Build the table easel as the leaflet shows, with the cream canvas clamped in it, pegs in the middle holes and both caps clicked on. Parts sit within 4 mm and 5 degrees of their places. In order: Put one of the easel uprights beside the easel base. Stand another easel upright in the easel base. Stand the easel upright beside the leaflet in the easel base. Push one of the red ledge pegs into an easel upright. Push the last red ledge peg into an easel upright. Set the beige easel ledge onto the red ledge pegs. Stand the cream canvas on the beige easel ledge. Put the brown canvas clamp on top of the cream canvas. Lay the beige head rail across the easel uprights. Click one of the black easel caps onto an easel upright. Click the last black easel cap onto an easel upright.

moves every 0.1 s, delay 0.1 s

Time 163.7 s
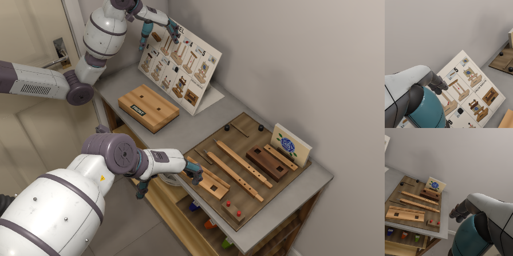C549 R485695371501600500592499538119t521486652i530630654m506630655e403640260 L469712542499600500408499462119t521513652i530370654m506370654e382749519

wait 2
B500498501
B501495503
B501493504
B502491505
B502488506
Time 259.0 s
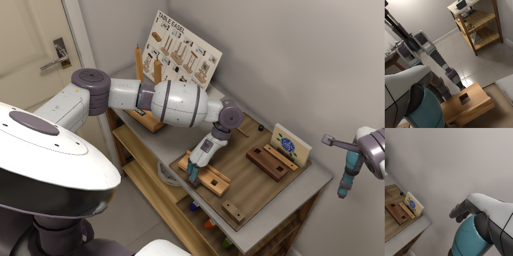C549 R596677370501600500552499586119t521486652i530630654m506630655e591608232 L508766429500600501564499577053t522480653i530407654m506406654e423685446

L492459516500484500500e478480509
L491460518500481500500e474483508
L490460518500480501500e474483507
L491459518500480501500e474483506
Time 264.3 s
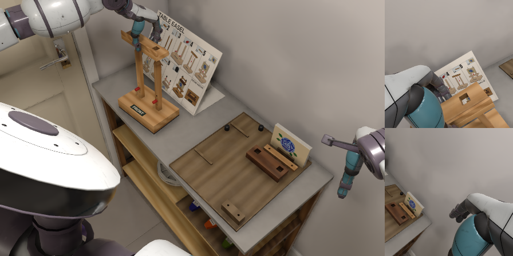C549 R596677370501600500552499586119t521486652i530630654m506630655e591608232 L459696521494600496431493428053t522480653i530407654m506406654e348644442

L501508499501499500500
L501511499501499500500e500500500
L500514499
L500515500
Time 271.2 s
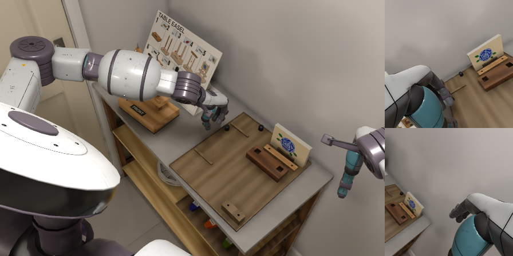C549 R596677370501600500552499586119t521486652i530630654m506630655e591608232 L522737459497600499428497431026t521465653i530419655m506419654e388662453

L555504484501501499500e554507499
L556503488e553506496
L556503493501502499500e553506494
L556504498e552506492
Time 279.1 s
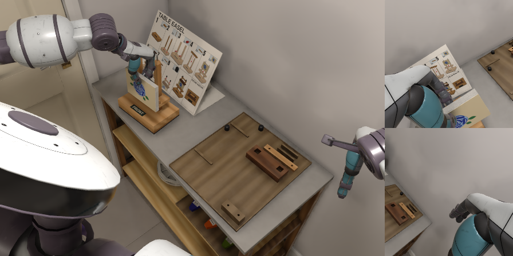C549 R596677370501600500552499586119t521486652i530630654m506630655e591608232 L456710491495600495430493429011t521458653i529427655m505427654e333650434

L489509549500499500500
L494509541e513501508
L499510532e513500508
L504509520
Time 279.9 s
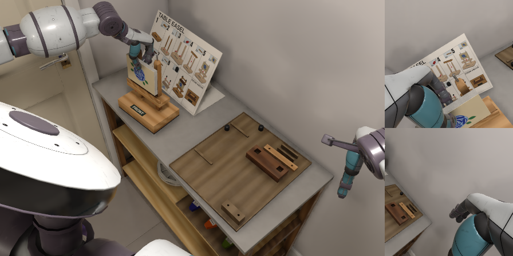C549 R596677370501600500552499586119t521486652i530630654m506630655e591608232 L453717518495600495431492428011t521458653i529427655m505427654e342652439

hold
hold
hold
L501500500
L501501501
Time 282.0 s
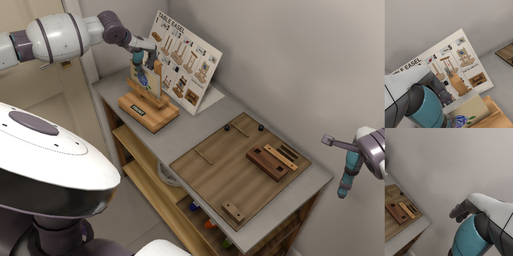C549 R596677370501600500552499586119t521486652i530630654m506630655e591608232 L455725519495600496430494428011t521458653i529427655m505427654e344655440

hold
L500500500
hold
hold
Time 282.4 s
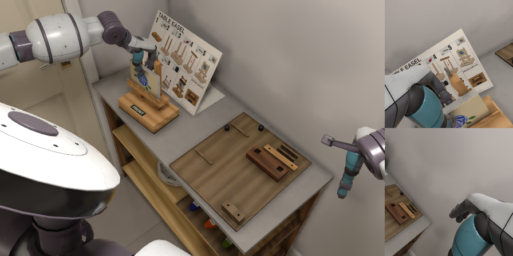C549 R596677370501600500552499586119t521486652i530630654m506630655e591608232 L455725519495600496430494429011t521458653i529427655m505427654e344655440

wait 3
Lt500493498i500506498m500503499
Lt500499500i500501500m500501500
Lt500501500i500499500m500499500
hold
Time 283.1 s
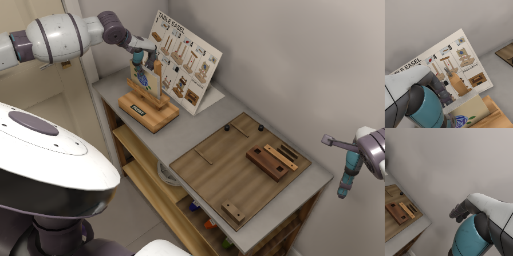C549 R596677370501600500552499586119t521486652i530630654m506630655e591608232 L455725519495600496430494428012t521459653i529427655m505427654e344655440

Lt500500499i500499500m500499500
Lt500501500i500499500m500498500
Lt500504500i500495500m500495500
Lt500507500i500492500m500493500
Lt500505500i500494500
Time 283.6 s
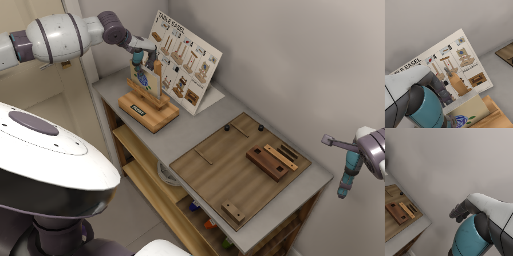C549 R596677370501600500552499586119t521486652i530630654m506630655e591608232 L455725519495600496430494429017t521462653i529424655m505424654e344655440

Lt501502500
hold
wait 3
L500495501
L500489500
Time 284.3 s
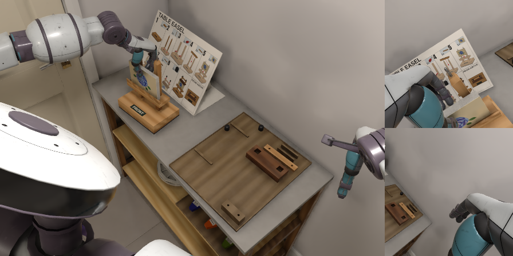C549 R596677370501600500552499586119t521486652i530630654m506630655e591608232 L455725519495600496430494429027t522466653i529418655m505418655e344655440

L498480498
L494474493
L487471485
L483474476
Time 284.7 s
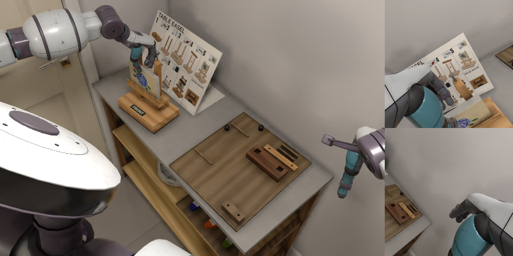C549 R596677370501600500552500586119t521486652i530630654m506630655e591608232 L454718518495600496430494428027t522466653i529418655m505418655e342654439

L487483468500500500500
L498492463t500501500i500498500m500498500e481495488
L513505460500501500500t500505500i500495500m500495500e494498496
L526513460t500508500i500492500m500492500e503501502
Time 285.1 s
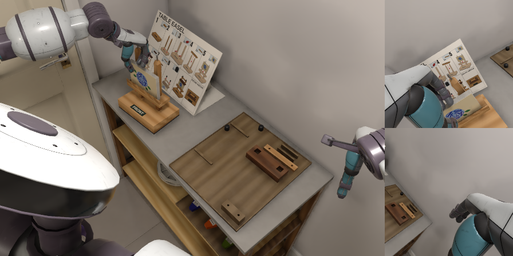C549 R596677370501600500552499586119t521486652i530630654m506630655e591608232 L449711506496600497430495428027t522466653i529418655m505418655e333651434

L533519459t500511500i500490500m501490500e509505506
L535518459500501499500t500511500i500489500m501489500e513506508
L535518459t500510500i500490500m500490500e515507509
L534519460t500507500e518507511
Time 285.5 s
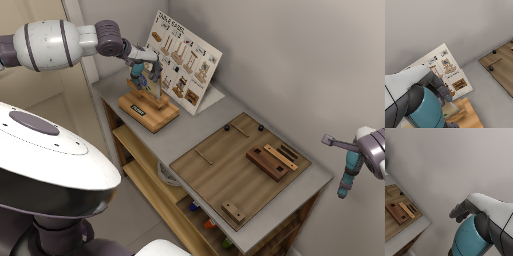C549 R596677370501600500552500586119t521486652i530630654m506630655e591608232 L462717489496600498430496429049t521477653i529407655m506407655e335653436

L537519463500501499500e524508513
L539521466m500499500e529510515
L543519471e535511517
L546520473500501500500e540512518
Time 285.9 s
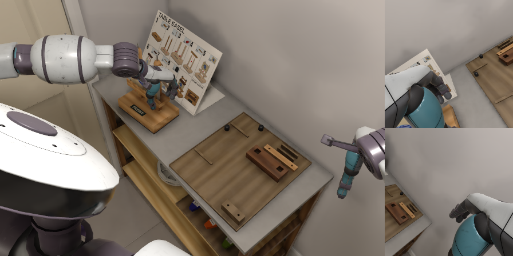C549 R596677370501600500552499586119t521486652i530630654m506630655e591608232 L476724474497600498429497430062t521483653i529401655m506401655e345656441

L547520475e543513517
L547519476501501499500e544514515
L546521476501501499500e545515513
L547521475e547516511
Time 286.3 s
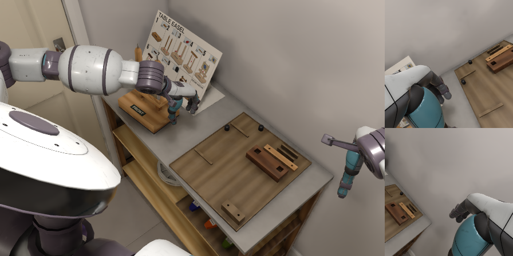C549 R596677370501600500552500586119t521486652i530630654m506630655e591608232 L495732464498600498428497431062t521484653i529401655m506400655e362661447

L547519476501501499500e548516509
L547520476e548517507
L547521477501501499500e549518504
L548519479501501499500e549517502
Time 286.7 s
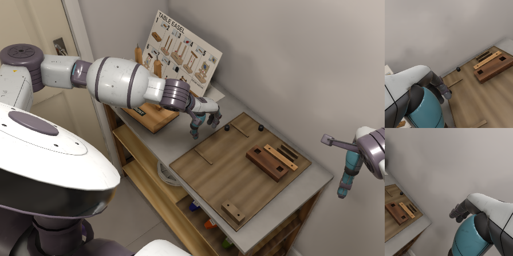C549 R596677370501600500552500586119t521486652i530630654m506630655e591608233 L514741453498600499427498432062t521484653i529401655m506400655e381668451

L549519482e550516500
L550520486501501499500e551517498
L552518492e551515495
L553519495501501499500e551514493
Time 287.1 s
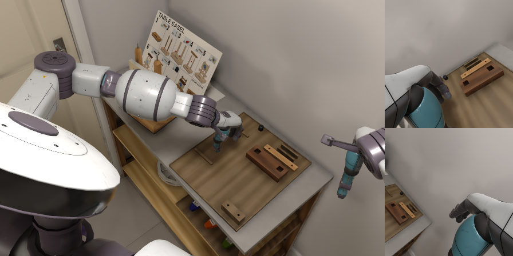C549 R596677370501600500552500586119t521486652i530630654m506630655e591608232 L534749446499600500426499432062t521484653i529401655m506400655e402674451

L553519497e551513490
L553518497501501499500e550513488
L551516498e547512486
L546516497e543512486
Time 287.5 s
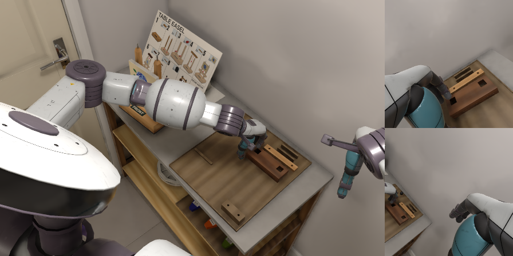C549 R596677370501600500552500586119t521486652i530630654m506630655e591608232 L556756444499600500426499433062t521484653i529401655m506400655e424679447

L536513498501500498500e532509488
L525509499
L512503501
hold
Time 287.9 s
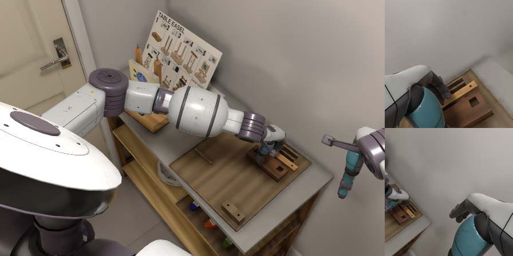C549 R596677370501600500552500586119t521486652i530630654m506630655e591608232 L571762443500600501425500434062t521484653i529401655m506400655e439683442

L499500501
hold
hold
L500506500500501500500
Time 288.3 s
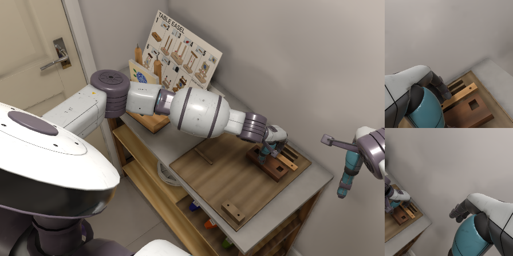C549 R596677370501600500552499586119t521486652i530630654m506630655e591608232 L572762443500600501425501434062t521484653i529401655m506400655e439683442

L500513500
L500520500
L500523500
L500521501
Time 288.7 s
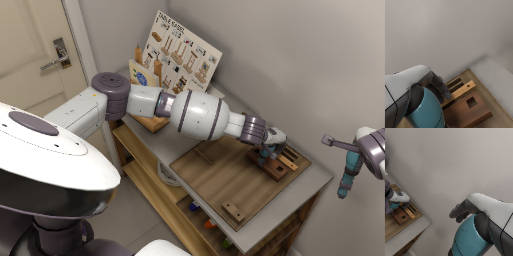C549 R596677370501600500552499586119t521486652i530630654m506630655e591608232 L572766443500600501425501434062t521484653i529401655m506400655e439686441

L500517500e502506497
L500511500
L500507500
L499504500
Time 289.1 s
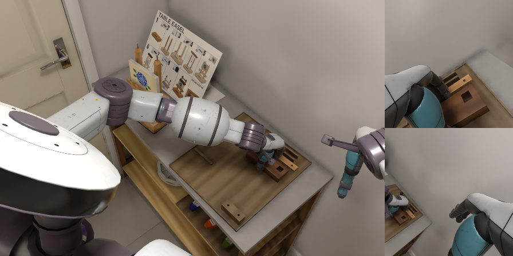C549 R596677370501600500552499586119t521486652i530630654m506630655e591608232 L572774443500600501425501434062t521484653i529401655m506400655e440689439

hold
hold
Lt500498500i500502500m500502500
Lt500494500i500505500m500505500
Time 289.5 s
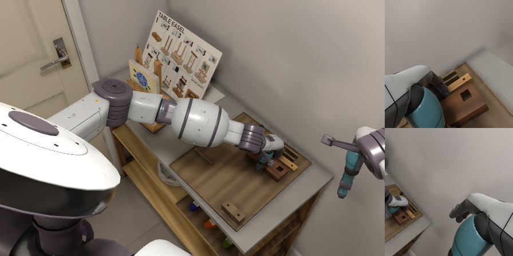C549 R596677370501600500552499586119t521486652i530630654m506630655e591608232 L572775443500600501425501434062t521484653i529401655m506400655e440690439

Lm500505500
Li500505500m500505500
Lt500496499m500502499
Lt501485498i500510498m500505498
Lt502474495i500516497m500508498
Lt502471494i500517496
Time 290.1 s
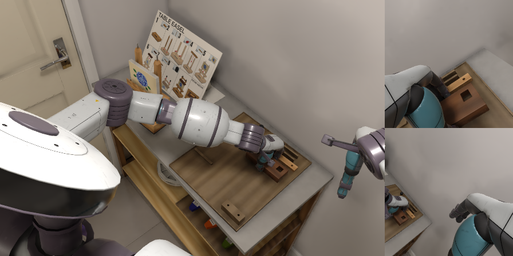C549 R596677370501600500552499586119t521486652i530630654m506630655e591608232 L572775443500600501425501434054t521480653i529406655m506405654e440690439

Lt502471494i500518496m500510498
hold
hold
L500496500t502471494i500518497
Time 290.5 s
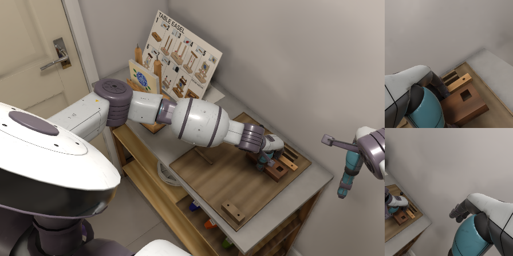C549 R596677370501600500552499586119t521486652i530630654m506630655e591608232 L572775443500600501425501434053t521479653i530406654m505405654e440690439

L500492500
L500483501
L497475502
L491466506e489480510
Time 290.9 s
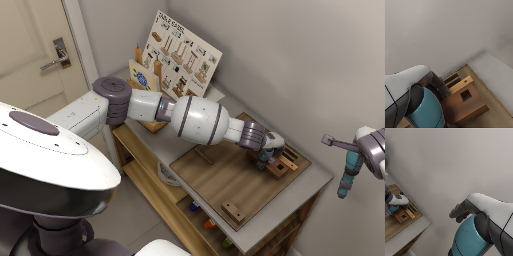C549 R596677370501600500552500586119t521486652i530630654m506630655e591608232 L572770443501600501425501434053t521479653i530406655m505405654e440689440

L483464510e483477513
L474463518499499501500e473476515
L466467523e466479516
L462467528499499501500e461479515
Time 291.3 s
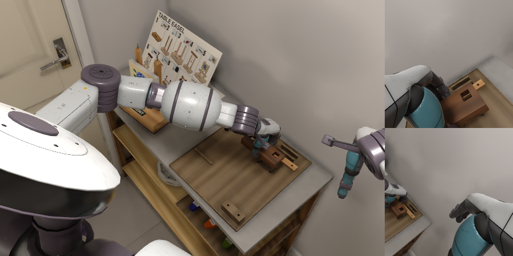C549 R596677370501600500552499586119t521486652i530630654m506630655e591608232 L562754450500600501425501434053t521479653i530406655m505405654e429678446

L460468528499499501500e460479513
L460468528499499501500e460478511
L460469527499499501500e460479510
L460468527499499501500e460480508
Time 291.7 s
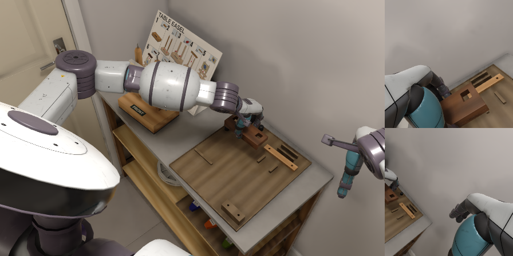C549 R596677370501600500552499586119t521486652i530630654m506630655e591608232 L546742461500600500426500432053t521479653i530406655m505405654e412670451

L460468527499499501500e461480506
L460466528499499501500e462479503
L460468528499499501500e463480502
L460468528499499501500e464481500
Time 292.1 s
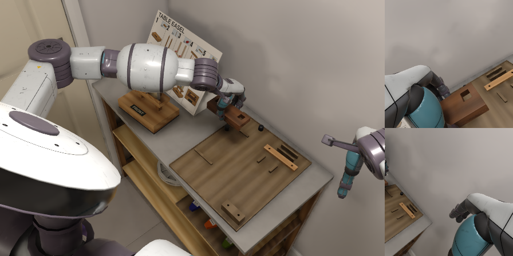C549 R596677370501600500552499586119t521486652i530630654m506630655e591608232 L532730471499600499427499432053t521479653i530406655m505405654e399664453

L460470527499499501500e465483499
L461466527499498501500e466482498
L461467526e467484497
L461467526499499501500e469485496
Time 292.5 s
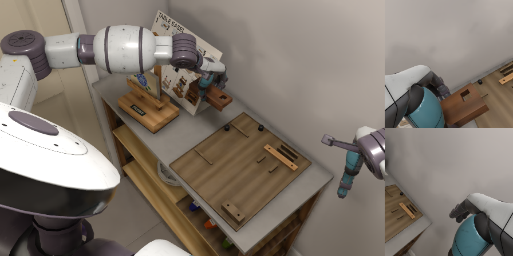C549 R596677370501600500552499586119t521486652i530630654m506630655e591608232 L516717482498600498429497430053t521479653i530406655m505405654e384657453

L462466527e470484494
L462465527499499501500e472485494
L462466526e475486494
L462467526499499501500e475487493
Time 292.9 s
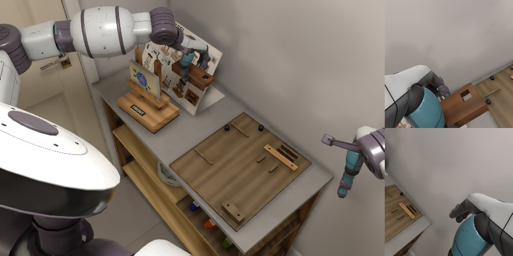C549 R596677370501600500552499586119t521486652i530630654m506630655e591608232 L500703493497600497429496429053t521479653i530406655m505405654e371651451

L462465527e477487493
L462464527500499501500e479487493
L462468526e480490493
L462465527500499501500e482489493
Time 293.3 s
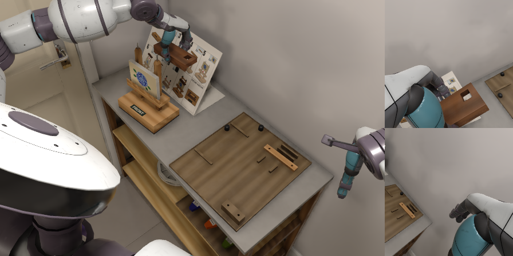C549 R596677370501600500552500586119t521486652i530630654m506630655e591608232 L485691504496600497430495428053t521479653i530406655m505405654e361646448

L463466526499499501500e484489493
L463472525e486492494
L466480524e487494494
L470499521
